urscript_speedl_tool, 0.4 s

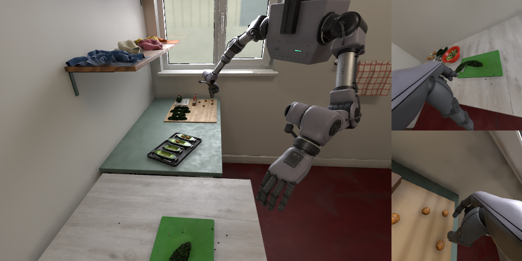R 137 600 1754, 9 99 -13, 46 7 89, 20, tips 15 22 124, 23 71 126, 5 44 74, -11 40 66, -27 38 60. L 220 435 432, 0 100 0, 86 0 51, 96, tips 15 12 123, 26 -105 124, 5 -106 125, -16 -106 122, -40 -102 103. Base. Camera 674, -1 47 88, 100 3 0

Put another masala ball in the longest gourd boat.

speedl(in_tool([0.033, 0.052, 0.012, -0.12, 0.28, 0.30]), a=5) # right
rq_move(202) # right
set_thumb([0.000, 0.000, 0.000]) # right
set_index([0.000, 0.000, 0.000]) # right
set_middle([0.000, 0.000, 0.000]) # right
set_ring([0.000, 0.000, 0.000]) # right
set_little([0.000, 0.000, 0.000]) # right
speedl(in_tool([0.000, 0.000, 0.000, 0.00, 0.00, 0.00]), a=5) # left
rq_move(0) # left
set_thumb([0.000, 0.000, 0.000]) # left
set_index([0.000, 0.000, 0.000]) # left
set_middle([0.000, 0.000, 0.000]) # left
set_ring([0.000, 0.000, 0.000]) # left
set_little([0.000, 0.000, 0.000]) # left
set_base([0.000, 0.000, 0.000])
